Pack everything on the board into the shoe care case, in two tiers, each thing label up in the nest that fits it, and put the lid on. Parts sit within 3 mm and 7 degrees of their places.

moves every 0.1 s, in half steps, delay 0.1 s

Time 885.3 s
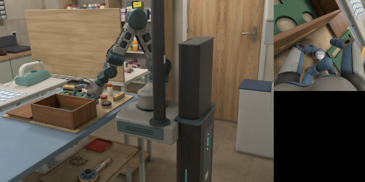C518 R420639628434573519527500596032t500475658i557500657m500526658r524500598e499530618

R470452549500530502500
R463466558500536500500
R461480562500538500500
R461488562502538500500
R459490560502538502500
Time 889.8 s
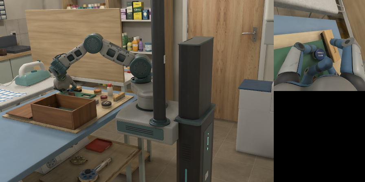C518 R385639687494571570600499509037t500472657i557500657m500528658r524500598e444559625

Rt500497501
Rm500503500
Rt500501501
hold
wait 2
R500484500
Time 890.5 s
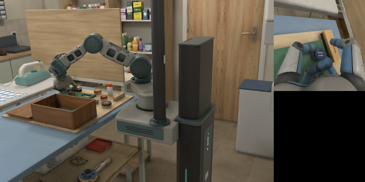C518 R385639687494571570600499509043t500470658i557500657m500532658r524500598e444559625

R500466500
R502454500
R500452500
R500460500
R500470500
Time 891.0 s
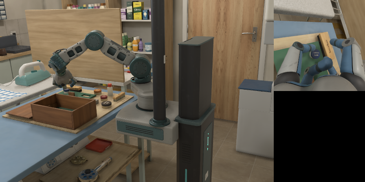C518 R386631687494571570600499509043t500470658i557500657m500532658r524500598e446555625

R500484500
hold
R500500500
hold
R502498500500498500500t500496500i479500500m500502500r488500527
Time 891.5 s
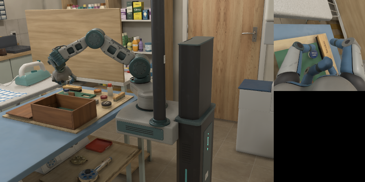C518 R386627687494571570600499509043t500470658i557500657m500532658r524500598e447553625

R508490492498494498500i477500500r446500558
R517482485496488494500m500502500r452500551
R525486473494478490500r458500532
R536494465493472486500r474500512
R542500462491468484500i499500500
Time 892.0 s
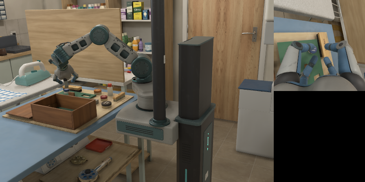C518 R389624683490574567598494521049t500466658i535500657m500534658r477500653e453548624

R542502460489466484500
R542504460489466482500
R542502460491468482500
R542502458491468484500
R542502458489466484500
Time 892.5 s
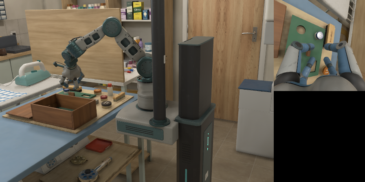C518 R400625672483581556585483550049t500466658i535500657m500534658r466500657e468539624

R542504460489466482500
R540504460489466482500
R540504460489468484500
R542502460489468484500
R542502462491466482500
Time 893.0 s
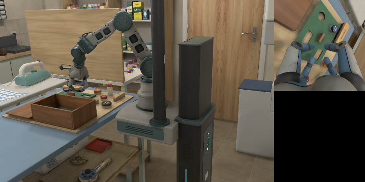C518 R411626660480588543562477575049t500466658i535500657m500534658r466500657e482533624

R540504460491466482500
R540504460489468482500
R540502460489468484500
R542502460491466484500
R542504460491466484500
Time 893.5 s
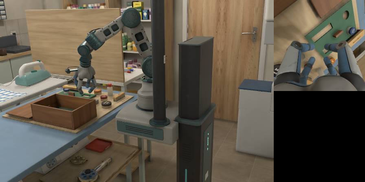C518 R422627649483594530532477592049t500466658i535500657m500534658r466500657e493529625

R540504460489466482500
R538504460489468482500
R540502460491468482500
R540504460491466482500
R540504460491466484500
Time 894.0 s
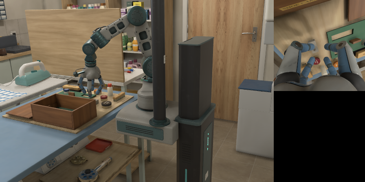C518 R433628638491598518499482598049t500466658i535500657m500534658r466500657e500527625

R538504460489468484500
R540502458489468482500
R538504460491468482500
R534508463491470484500e506504494
R531512469493474486500
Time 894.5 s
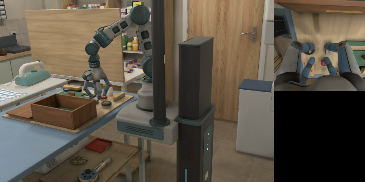C518 R444629627502600508467493594049t500466658i535500657m500534658r466500657e503526625

R523518479494482492500
R511522486496490494500
R504516494
hold
hold
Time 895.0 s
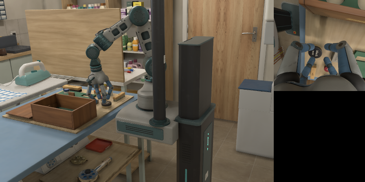C518 R448633623508600506456498590049t500466658i535500657m500534658r466500657e502527623

hold
R500500500i493500501m500498500r489500500
Rr484500503
Ri493500501r484500502
Ri493500501r484500501
Ri493500501r487500500
Ri492500500r487500499
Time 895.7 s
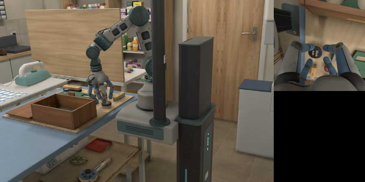C518 R448633623508600505456498590048t500466658i527500659m500532658r449500660e502527623

Ri491500498r488500498
Rr490500498
hold
hold
R500518500500498500500i499500500
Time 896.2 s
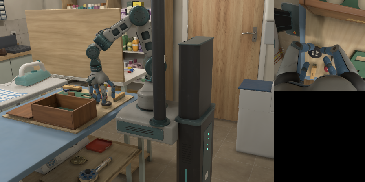C518 R448633623508600505456498590048t500466658i517500657m500532658r433500658e502527623

R500536500500498502500
R500540500
R500530500
R500516500
hold
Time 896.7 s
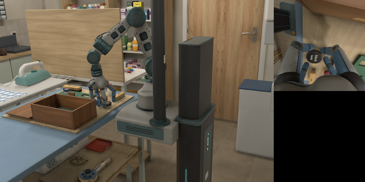C518 R448640623507600506456498590048t500466658i516500657m500532658r432500657e498528623

hold
hold
Rt500507500i497500500m500497501r508500500
hold
Rt500507500i497500500r508500500
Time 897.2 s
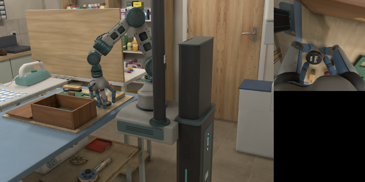C518 R448641623507600505455498590043t500469658i515500658m500531658r435500657e497528623

Ri497500500m500496500r506500500
Ri497500500m500496500
Rt500502499i497500500m500496500r505500500
Ri497500500m500495499r507500500
Ri497500500m500495499
Rt500502499i496500500m500494499r508500500
Ri495500499
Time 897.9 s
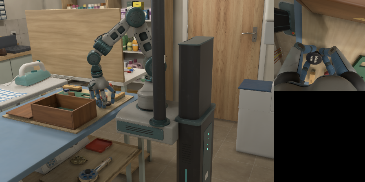C518 R448641623507600505456498590033t500474657i511500659m500525659r440500658e498528623

Ri494500497m500493498
hold
R500498498
R498480498
R496458494
R489436487500502500500
R481424477500504500500
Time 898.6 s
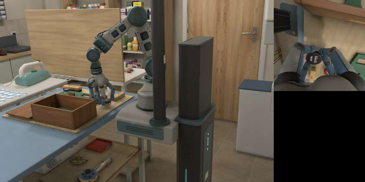C518 R447635622506600505456498590031t500474657i511500658m500524659r440500658e500527623

R477428471500506498500
R475440469
R479456473500504498500
R485470481
R492484490500502500500
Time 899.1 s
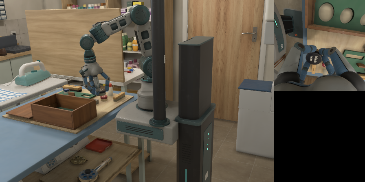C518 R442619615507600505459498591031t500474657i511500658m500524659r440500658e502526623

hold
hold
hold
R489488487500502500500
R475476471500506500500
R456478446500510498500
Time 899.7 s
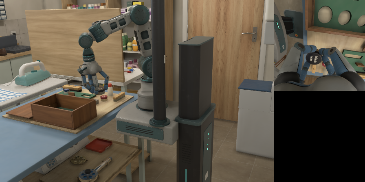C518 R440617613507600505460498592031t500474657i511500658m500524659r440500658e501526623

R441488425500512498500
R432494415500514500500
R432496415498514500500
R443508428498512500500
R456524446500510500500e449522472
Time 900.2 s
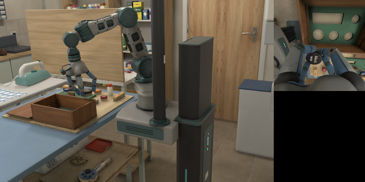C518 R425614594509600504471499596031t500474657i511500658m500524659r440500658e484528617

R475546469500506502500
R490562490
R498568500
R500566502
R502554500
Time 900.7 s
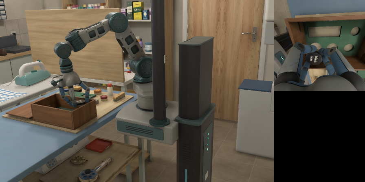C518 R419626587509600504475498597031t500474657i511500658m500524659r440500658e474533611

R502542500
R500522502
R500508502
hold
hold
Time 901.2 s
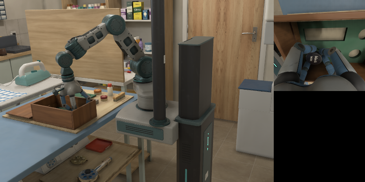C518 R419635587508600504475499597031t500474657i511500658m500524659r440500658e471535610

R504502500498500500500
R506506500
R504508500
R502510500
R500506500
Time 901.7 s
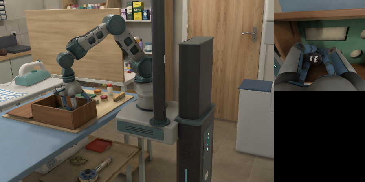C518 R420636587508600503475499597031t500474657i511500658m500524659r440500658e472536610

hold
hold
Rt500495499i503500500m500503500r493500500
Rt500496498r492500499
Rt500496498i503500500r492500499
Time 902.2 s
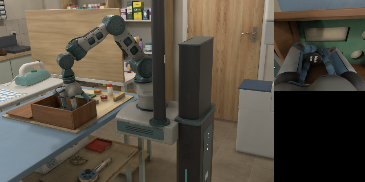C518 R420637587508600503475500597033t500472656i511500658m500525658r438500658e471536610

Rt500495501i503500500m500503500r496500500
Rt500497502i503500500m500503499r500500501
Ri503500500m500503499r502500500
Ri503500500m500503499r502500500
Ri503500500
hold
Ri501500499
hold
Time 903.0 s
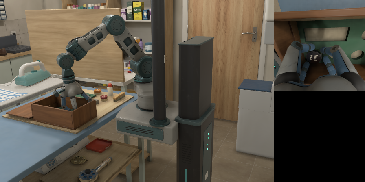C518 R420637587508600503475500597044t500467657i518500658m500530657r434500657e471536610

hold
R500478500
R500452500
R500428500
R500416506
R503418524500496500500
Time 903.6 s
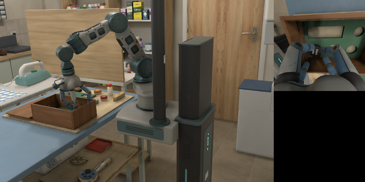C518 R420626587508600503475500597044t500467657i518500657m500531657r434500657e475533612

R506430548500488500500
R509460580498482500500
R510490601498476500500
R511508613500474500500
R511514613500474500500
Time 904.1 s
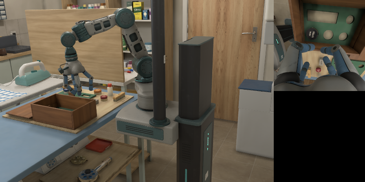C518 R422615605507600502461501592044t500467657i518500657m500531657r434500657e484529619

R511516613500474500500
R511516613498474502500
R511514611498474502500e517510531
R511514611500474502500
R511514611500474502500
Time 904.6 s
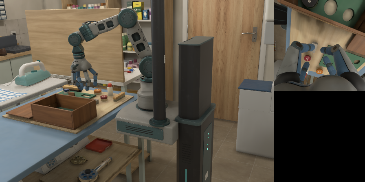C518 R425619635505600502440502580044t500467657i518500657m500531657r434500657e489529627

R509516610500474502500
R511516613500474502500
R511514613500474502500
R511514611500474502500
R511518609500476502500
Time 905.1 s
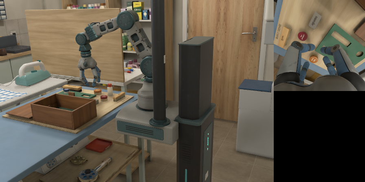C518 R428623665504600501423502563044t500467657i518500657m500531657r434500657e488533637

R510528593500478502500
R507536572500482502500
R502538542e491526526
R501534520500496500500
R502522504
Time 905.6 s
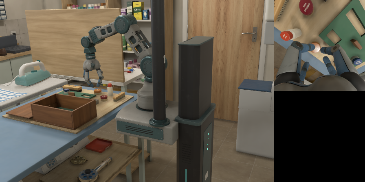C518 R430631684502600500414502551044t500467657i518500657m500531657r434500657e485539647

hold
hold
hold
Rt500486500i506500500m500493501r512500500
Rt500481500r516500500
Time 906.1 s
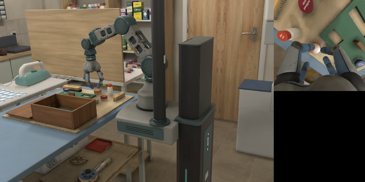C518 R430633684502600500414502551044t500467657i518500657m500530657r434500657e484540648

Rt500481500i506500500m500492500r516500500
Rt500490500m500494499r514500500
Rr510500500
hold
hold
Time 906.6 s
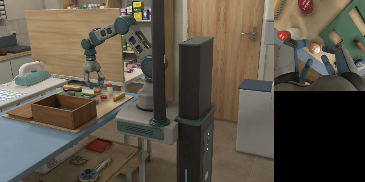C518 R430633684502600500414502551055t500447658i524500657m500521658r455500658e484540648

Rm500499500
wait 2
R500518502502500502500
R500536502
R500538502
R500528500500498500500
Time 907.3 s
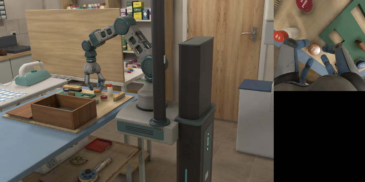C518 R430636684502600501414501551054t500447658i524500657m500520657r457500658e484541648

R500514498
hold
hold
hold
Rt500508500i497500500m500497500r505500500
hold
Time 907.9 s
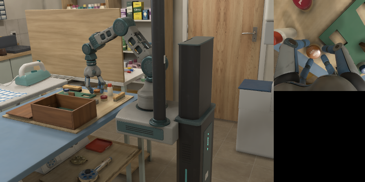C518 R430640684501600501413501550054t500447658i524500657m500520657r457500658e483542649

Rm500497500r505500500
Ri497500500m500497500r505500500
Ri497500500m500497500r504500500
Ri497500500m500497500
Ri497500500m500497500r505500499
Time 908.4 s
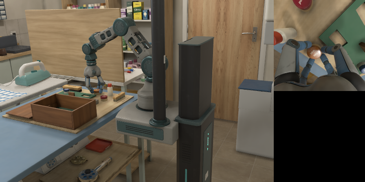C518 R430640684501600501413501550043t500454658i520500657m500516658r463500658e483542649

Rt500502500i497500500m500497500r506500499
Ri497500500m500497500r507500499
Rt500503499i497500500m500497500r507500498
hold
Rt500503499i496500500m500496499
R500498500t500503499i495500499m500495498
R498480494
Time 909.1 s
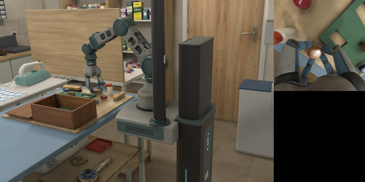C518 R430640684501600501413501550041t500455657i519500659m500515659r465500658e483542649

R495460482500496500500
R488444457500490500500
R483440433500484500500
R478450415500478500500
R474462403500476500500
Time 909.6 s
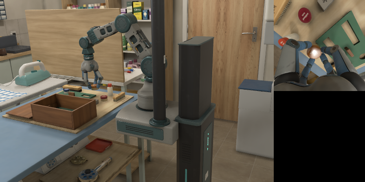C518 R427628674501600502409500542041t500455657i518500659m500515659r465500658e485537643

R474470399498476498500
R474472401498476498500
R476476411498478500500
R479480423498480500500
R484484441500484500500
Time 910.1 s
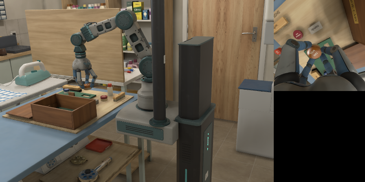C518 R420621649501600502403500522041t500455657i518500659m500515659r465500658e486532633

R490490462500490500500
R495496480
R498498494
hold
hold
R500480496
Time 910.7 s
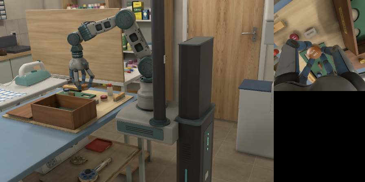C518 R418619642501600502401500516041t500455657i518500659m500515659r465500658e485531630

R499460488500496500500
R490454462500490500500
R481462433498484500500
R476478413498478500500e487506479
R476494403500476500500
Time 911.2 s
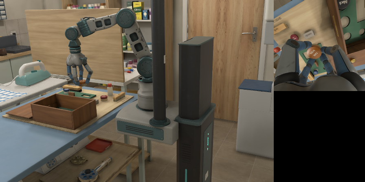C518 R416611634500600501400500510041t500455657i518500659m500515659r465500658e486529627

R476504399500476500500
R472508397498474500500
R474510401498474500500
R478514407498478500500
R479526423498482500500
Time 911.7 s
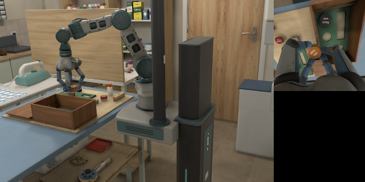C518 R410611608500600501401500487041t500455657i518500659m500515659r465500658e479531620

R484540443498486502500
R491552468498492502500
R497560484500496500500
R498562494500498500500
R500560498
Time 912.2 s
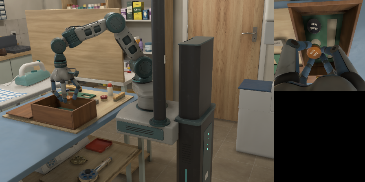C518 R406622594500600500403500476041t500455657i518500659m500515659r465500658e471534614

R502550502
R500536502
R500520500
hold
hold
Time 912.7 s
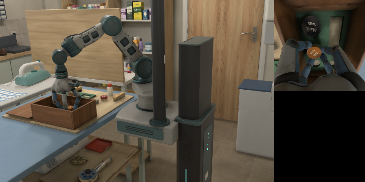C518 R406634594500600500403500476041t500455657i518500659m500515659r465500658e468537613

hold
R498504504
R498508506500500502500
R498510506
R500510502
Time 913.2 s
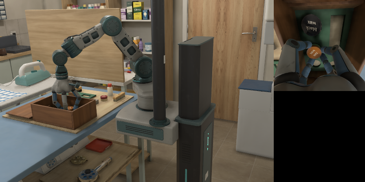C518 R406635595499600500403499476041t500455657i518500659m500515659r465500658e468537613

R500512500
R500510500
R500506500
hold
hold
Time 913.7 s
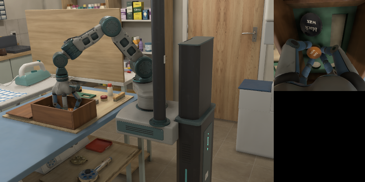C518 R406638595499600500403499476041t500455657i518500659m500515659r465500658e467537613

hold
Rt500496501i503500500m500503500r496500500
Rt500494501
Rt500493501i503500500m500503500r496500500
Rt500498501i503500500m500503500r498500500
Rt500502500i503500500m500503500
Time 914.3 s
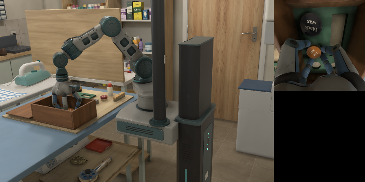C518 R406637595499600500403499476050t500448658i521500659m500518659r461500658e467537613

Rt500504500i503500500m500503500r501500500
Rt500503499i503500500m500503500
Rm500503500
Rm500503500
Ri501500499
Rm500501499
Ri500500499
R500496500i499500499m500499499
R500478500e512502503
R500454500
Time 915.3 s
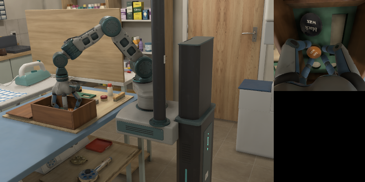C518 R406637595499600500403499476051t500452657i525500658m500523658r462500658e467537613

R502430500r499500500
R502418504
R513418519
R529428535502500500500
R547458560504500500500
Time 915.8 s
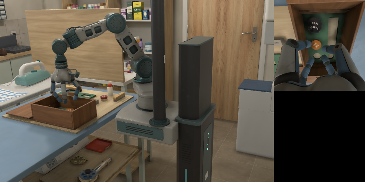C518 R407620596499600500403499476051t500452657i524500658m500522658r461500658e474533616

R563488577504498500500
R568506585504498502500
R570512587504498502500
R570514587506498500500
R570514585506498500500
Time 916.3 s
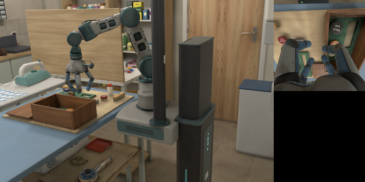C518 R422616616496600503403497474051t500452657i524500658m500522658r461500658e492528623

R568512585506500500500
R568514587506500502500
R568520585
R565528579504498500500
R549544560504498500500
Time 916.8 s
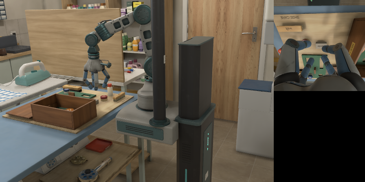C518 R441620639495600507404497473051t500452657i524500658m500522658r461500658e509525626

R532558539504500500500
R515554521
R506540508
R500522500
hold
